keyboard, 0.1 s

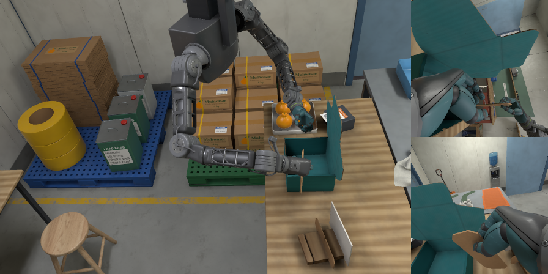R 216 1091 914, 25 75 61, 92 2 -39, 0, tips 15 37 124, 23 50 126, 7 53 125, -10 41 58. L 256 1131 1165, -46 -24 -85, -76 -38 52, 20, tips 15 -29 125, 23 -64 125, 6 -64 125, -10 -40 66. Base. Camera 2227, -10 69 71, 99 15 0

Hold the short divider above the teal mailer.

R> a1 r4 w6 i4 e1 l1 L> x1
